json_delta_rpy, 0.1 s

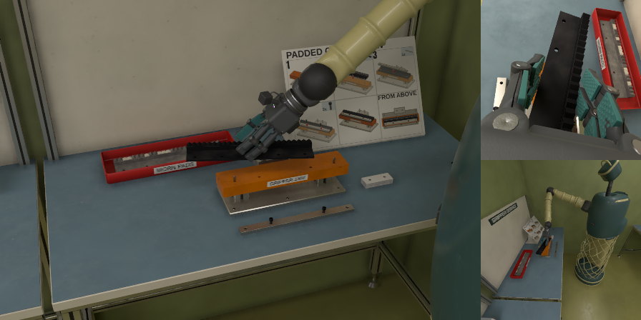R 731 -238 170, 57 43 -70, 60 -80 0, 55. Camera 49 793 936, 47 -69 -55, -83 -56 -1

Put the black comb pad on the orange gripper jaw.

{"arm": {"position": {"x": -13.9, "y": -15.1, "z": -0.1}, "rotation": {"roll": 0.0, "pitch": -0.1, "yaw": 3.5}, "grip": 0.41}}
